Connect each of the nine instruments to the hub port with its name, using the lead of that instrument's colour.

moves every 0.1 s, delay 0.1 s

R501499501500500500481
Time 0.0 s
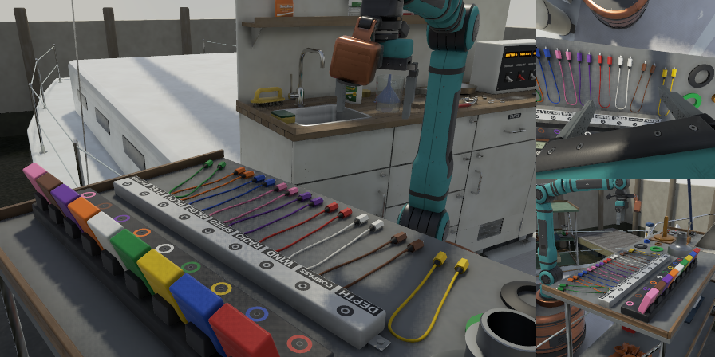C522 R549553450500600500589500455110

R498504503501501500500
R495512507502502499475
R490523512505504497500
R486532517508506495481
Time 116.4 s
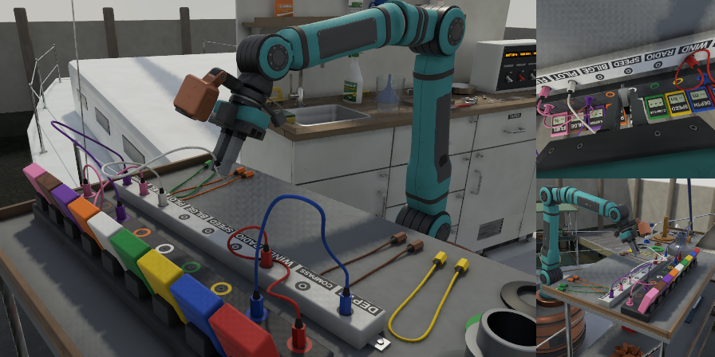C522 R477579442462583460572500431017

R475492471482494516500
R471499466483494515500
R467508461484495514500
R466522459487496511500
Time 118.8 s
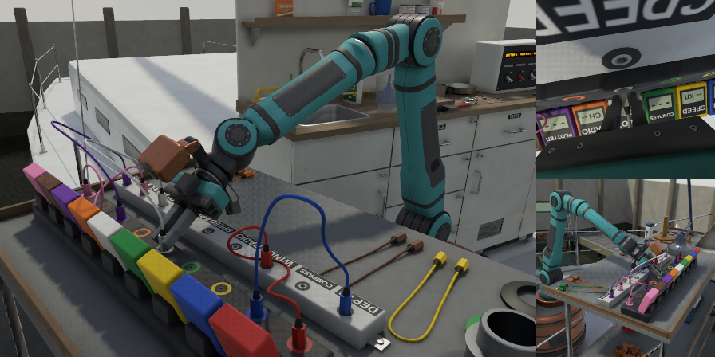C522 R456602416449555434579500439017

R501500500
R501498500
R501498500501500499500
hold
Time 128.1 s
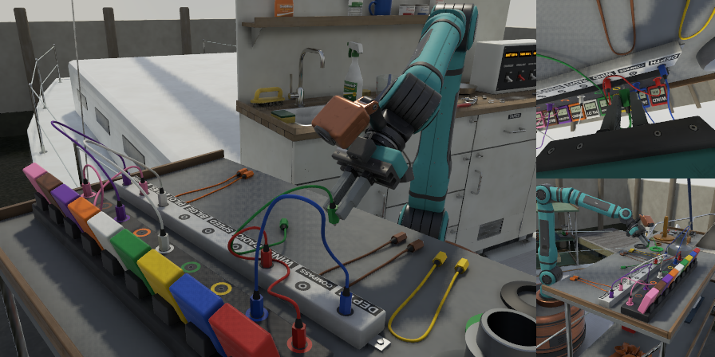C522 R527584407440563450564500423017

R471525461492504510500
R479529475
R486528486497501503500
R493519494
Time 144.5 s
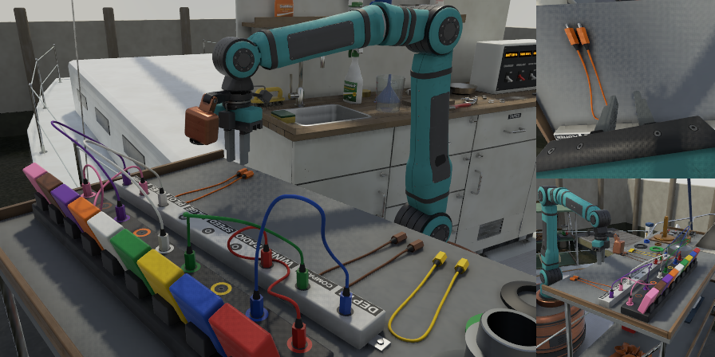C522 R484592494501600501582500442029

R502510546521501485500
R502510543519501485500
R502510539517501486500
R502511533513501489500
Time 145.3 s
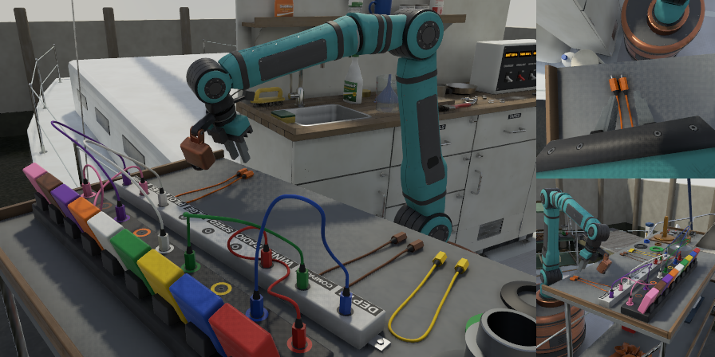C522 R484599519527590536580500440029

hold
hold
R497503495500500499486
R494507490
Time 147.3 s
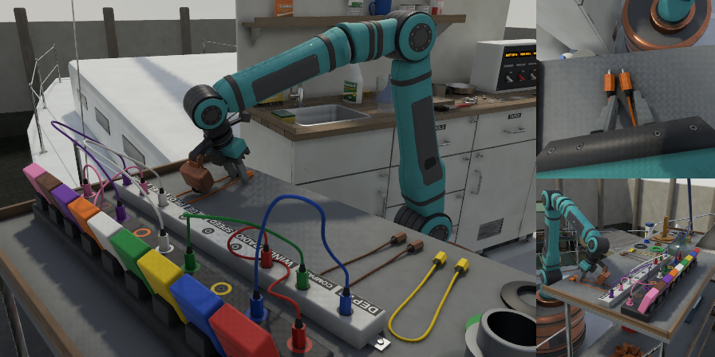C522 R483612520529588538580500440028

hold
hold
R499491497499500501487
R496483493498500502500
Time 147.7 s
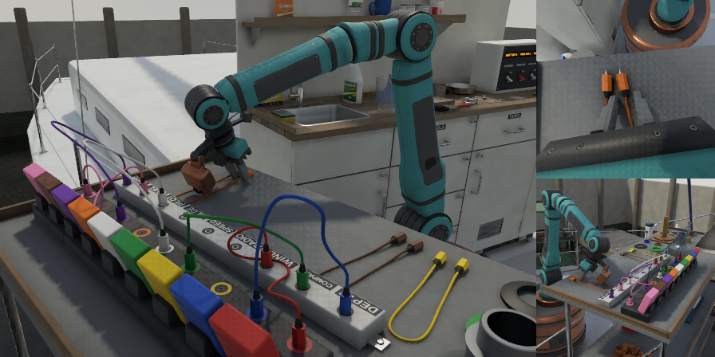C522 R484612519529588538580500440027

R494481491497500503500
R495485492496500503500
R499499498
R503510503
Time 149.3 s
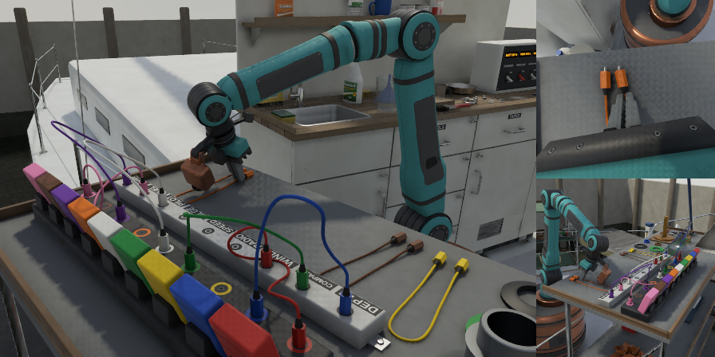C522 R483612518525591534580500440003

hold
hold
R501500501
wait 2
R502489500
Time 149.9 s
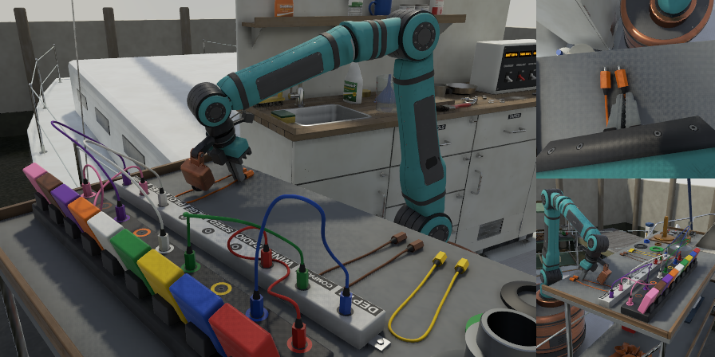C522 R483612518525591534580500440003

R502478500500502500500
R502469499499507500500
R502468499499512500500
R502473498499518500500
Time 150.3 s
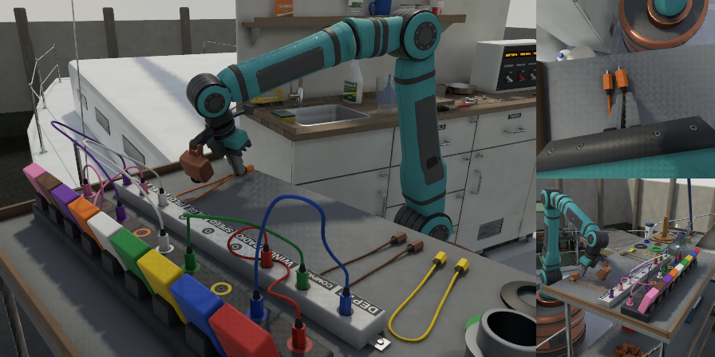C522 R483606518526591532578500437003

R503478497500521500500
R503483497500523500500
R503486497500524500500
R504488497500524501500
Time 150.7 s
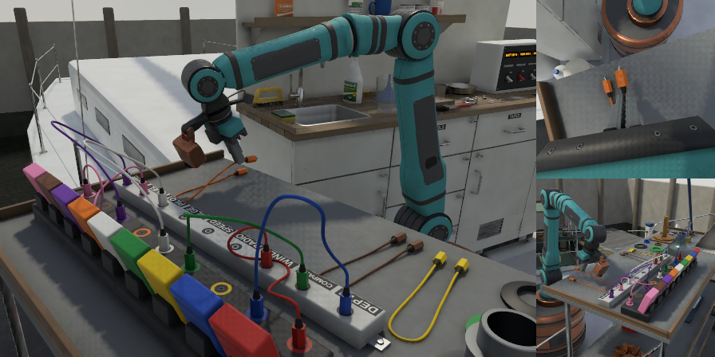C522 R483599517533591525561500421003

R504490495500524501500
R505494493499524501500
R505500493499524501500
R504504494499524501500
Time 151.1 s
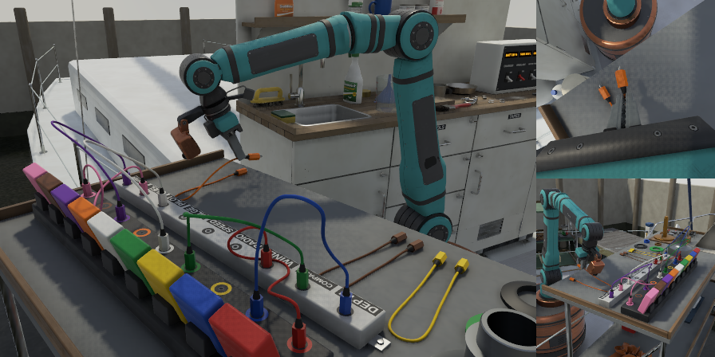C522 R484597515538591515537500407003

R504507496500524501500
R503508497500524501500
R503509497500524501500
R502509497500524501500
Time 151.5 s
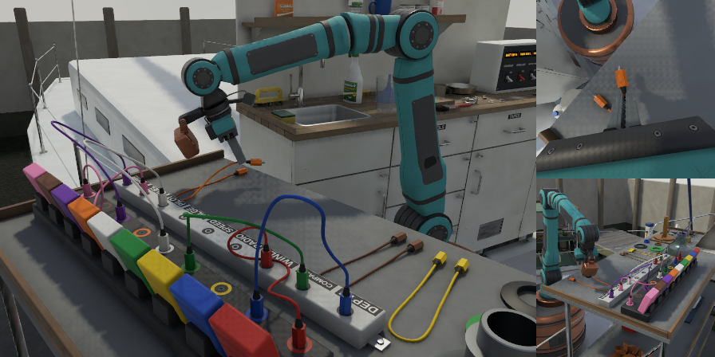C522 R485599513539592504511500401003

R502509498500524501500
R502509499500524501500
R502509499500524501500
R502510499500524501500
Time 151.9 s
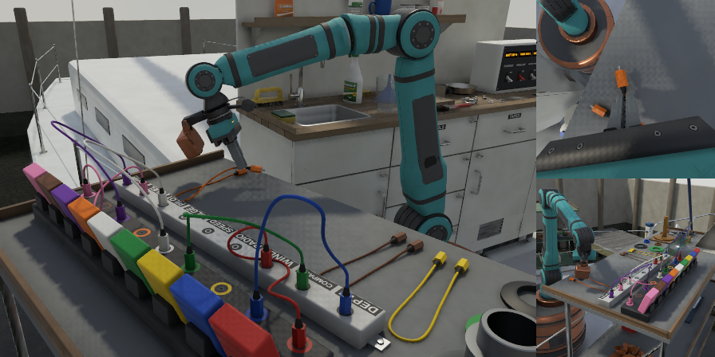C522 R486603513538592494484500401003

R502510499500523501500
R502511499500521501500
R502512499500518501500
R501515499500513501500
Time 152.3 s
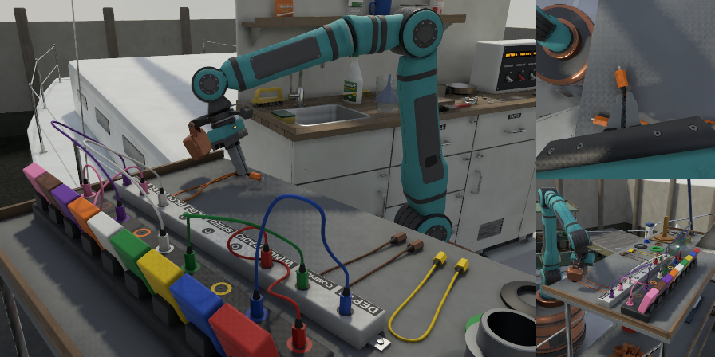C522 R486607512535592484459500409003

R501518500500508501500
R501514500
R501508501500501500525
hold
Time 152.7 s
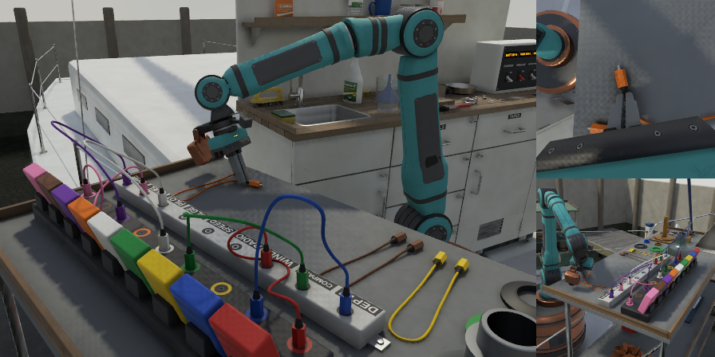C522 R486612512533593481451500413003

hold
hold
hold
hold
R502492500500498500500
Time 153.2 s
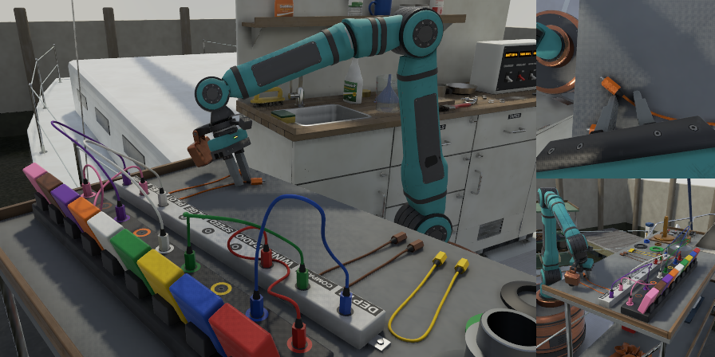C522 R486613512533593481451500413028

R502486500500494499500
R502483500499489499500
R502484500499485498500
R501486500499481497500
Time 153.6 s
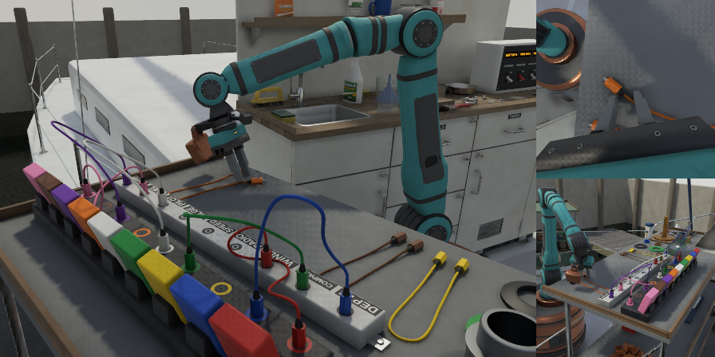C522 R486609512535592483458500409028

R502486500499478497500
R502485500499477496500
R502484500499476496500
R502485501500476496500
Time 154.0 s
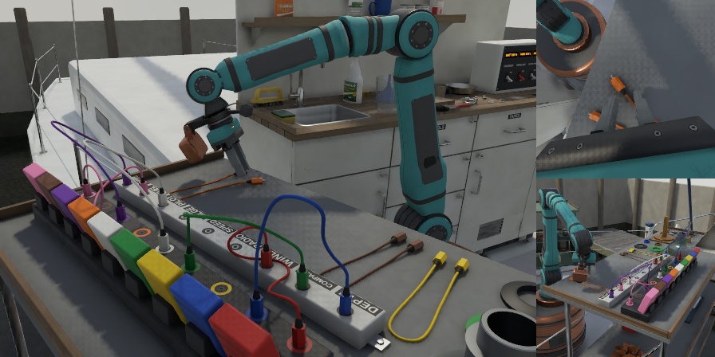C522 R486605512541591492480500402028

R502486501500477496500
R502487501500479497500
R502488501500482497500
R504492501500487498500
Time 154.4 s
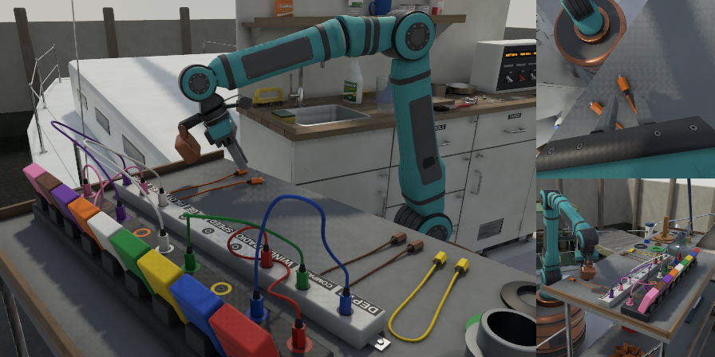C522 R486601512546589503506500400028

R505496501500491499500
R504499500500495499500
R503499500
hold
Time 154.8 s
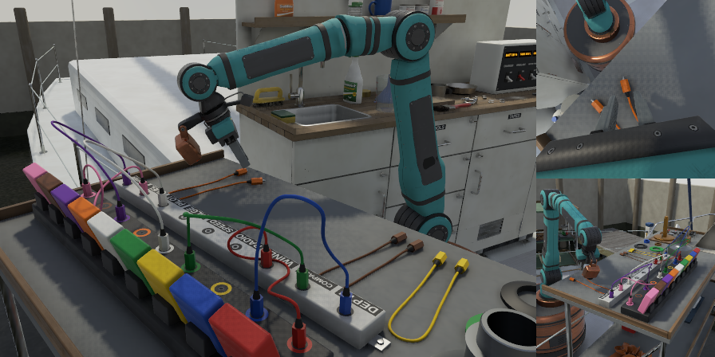C522 R487600512547588508516500401028

hold
R508511502500497501500
R515523503500495501500
R518530503500495501500
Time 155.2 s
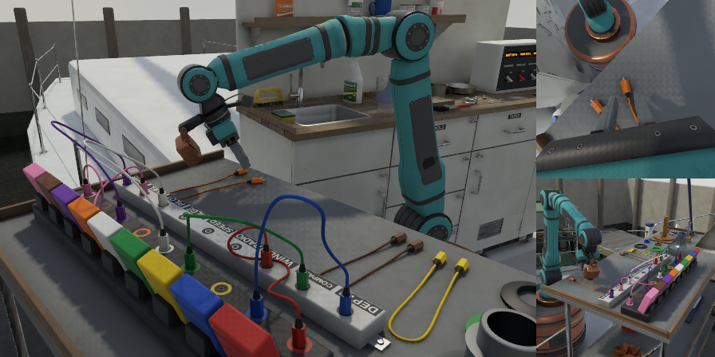C522 R488601512546588509518500402028

R517528503
R512520503
R509514503
hold
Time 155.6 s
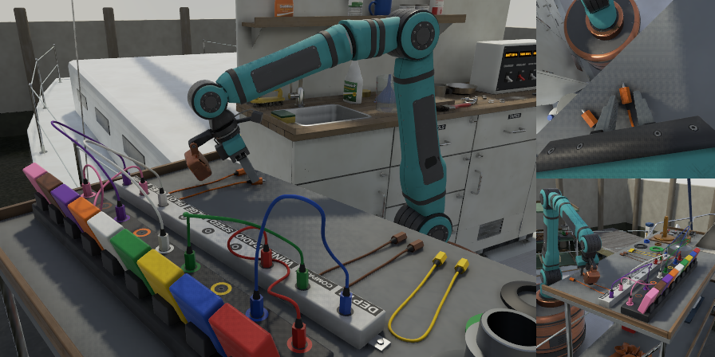C522 R493610513546588510521500402028

R504503501
hold
hold
R501499500
R501499500500499500472
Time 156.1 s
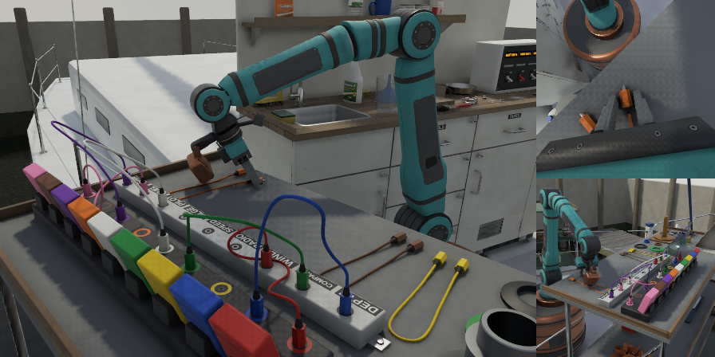C522 R494612513546588510521500402028

hold
hold
hold
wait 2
R501488498
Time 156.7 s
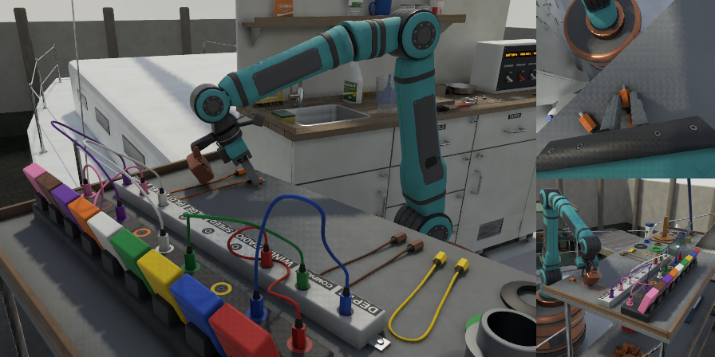C522 R494612513546588511522500402017

R501478493499500502500
R502468484498499507500
R503466476497498513500
R504467467495497519500
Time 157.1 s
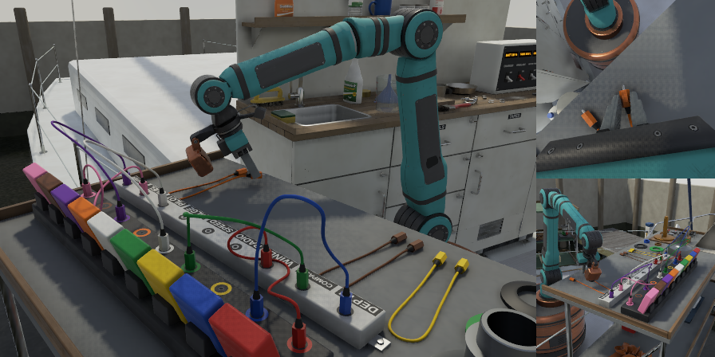C522 R494606510542590510523500403017

R503471461494496522500
R503475456493496524500
R503478454493496524500
R503481452493496524500
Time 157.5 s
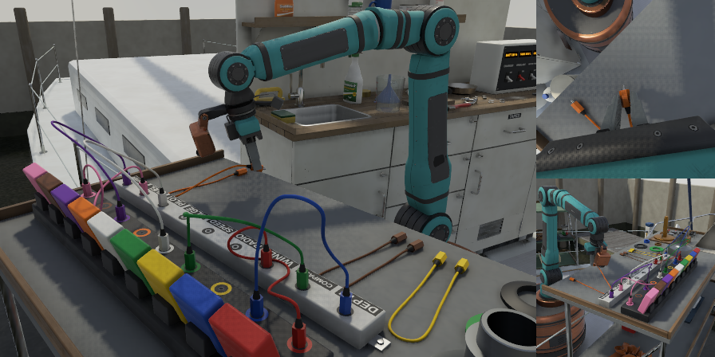C522 R494597498519598506527500404017

R503483451492496524500
R502485450492496525500
R502487450491496525500
R502488449491496524500
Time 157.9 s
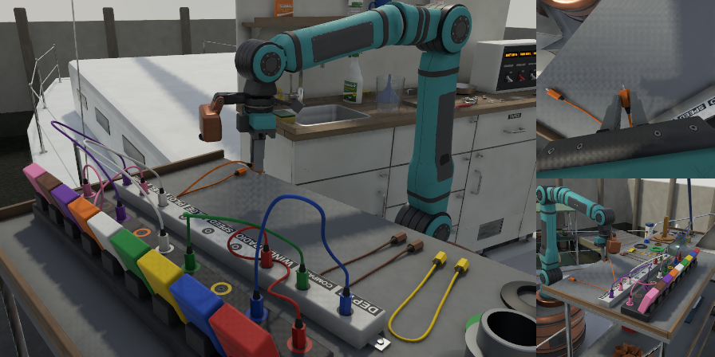C522 R495591482492600498531501405017

R502490449491495524500
R502490449491495524500
R501491449491495524500
R501492449490496524500
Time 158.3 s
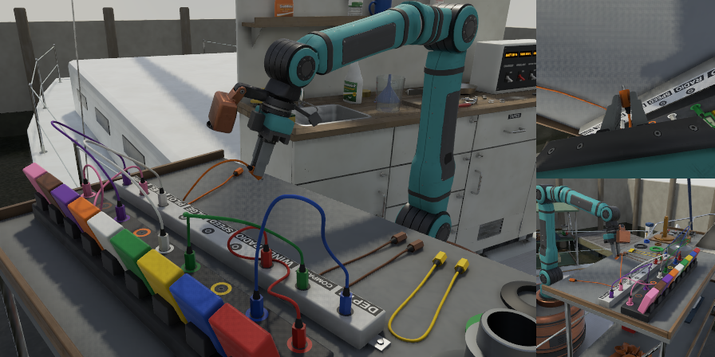C522 R495588465467594488536501407017

R500493448490496523500
R499494448489495523500
R498495448489495523500
R497496449489495524500
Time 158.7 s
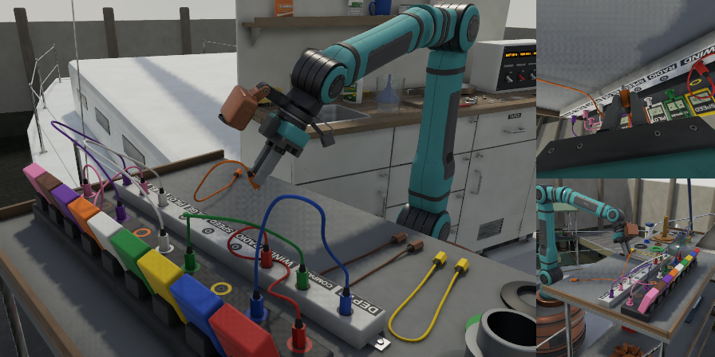C522 R495586449445580477540501408017

R496497449489495523500
R494500451489495522500
R492504453489495521500
R489512457491496517500
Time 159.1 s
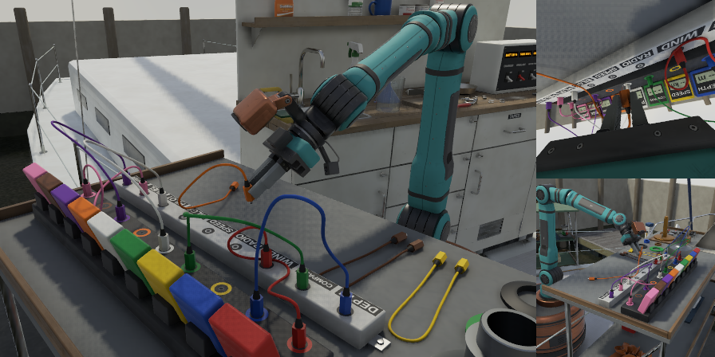C522 R493586432428561465544501410017

R487520463493497513500
R487525474496498508500
R490526485
R495518494
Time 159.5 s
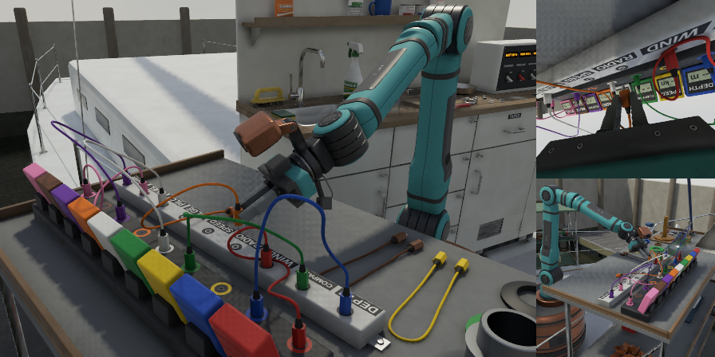C522 R489592421422547459547500412017

hold
R500502500
hold
hold
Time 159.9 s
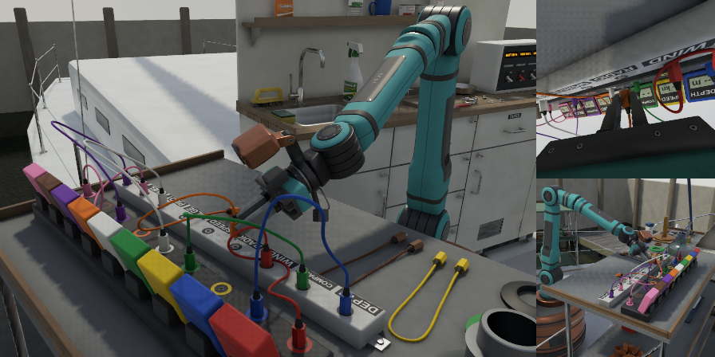C522 R488596420422547459547501412017

hold
R501504501499500499500
R501509501499500498500
R501512501
R500512501500500498500
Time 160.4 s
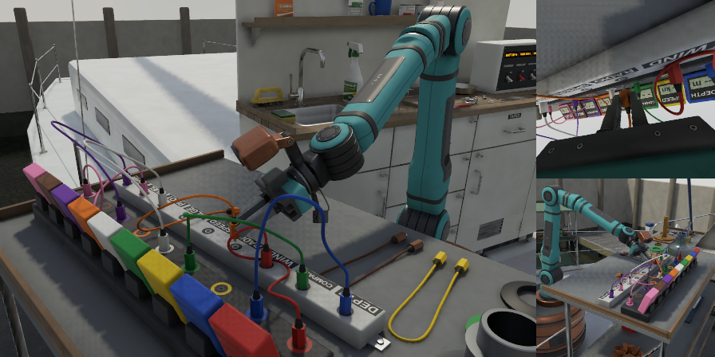C522 R488597420422547458547500412017

R500511500
R500511500
R499514500
R499515500
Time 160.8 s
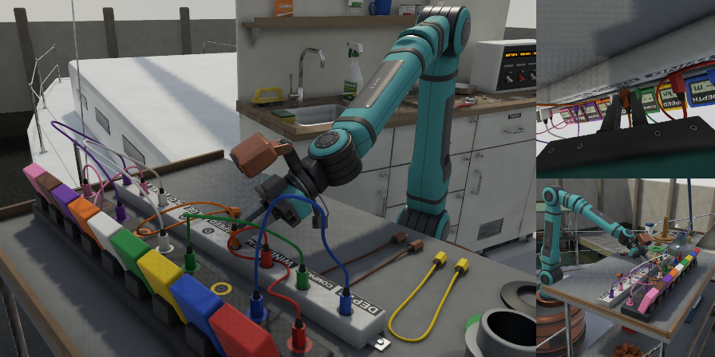C522 R488600420423548458547499412017

R498516499
R499512500
R499505500
R500500501
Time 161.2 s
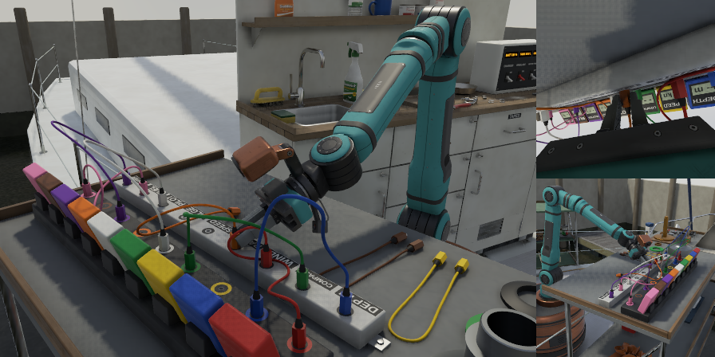C522 R488602420422546458547499412017

R500498501
hold
hold
R501498501
